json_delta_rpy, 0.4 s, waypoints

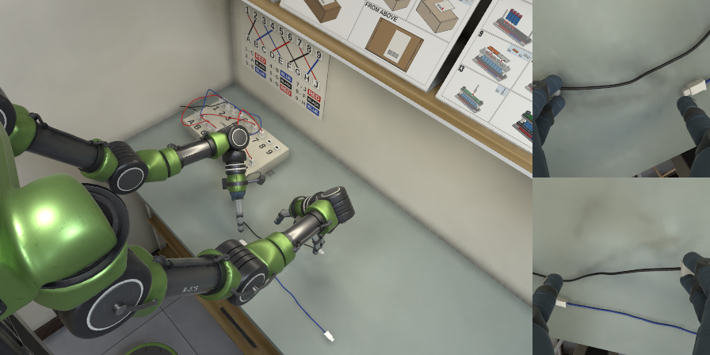R 630 -78 66, -3 13 -99, 23 -96 -14, 122, tips 0 -70 146, 12 69 146, -12 69 147. L 568 115 34, -8 -12 -99, -56 -82 14, 117, tips 0 67 146, 12 -66 147, -12 -66 147. Base. Camera 53 -606 1218, 43 49 -76, 75 -66 0

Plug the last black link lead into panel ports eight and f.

{"right": {"position": {"x": 0.1, "y": -0.1, "z": -0.1}, "index": {"index_x": 0.0, "index_y": 1.2, "index_z": 0.1}, "middle": {"middle_x": 0.0, "middle_y": -0.4, "middle_z": 0.5}}, "left": {"position": {"x": -0.2, "y": 0.0, "z": -5.1}, "thumb": {"thumb_x": 0.0, "thumb_y": 0.3, "thumb_z": -0.1}, "index": {"index_x": 0.0, "index_y": 0.5, "index_z": 0.3}, "middle": {"middle_x": 0.0, "middle_y": 0.4, "middle_z": 0.1}}, "base": {"forward": 0.1, "left": 0.0, "turn_left": 0.0}}
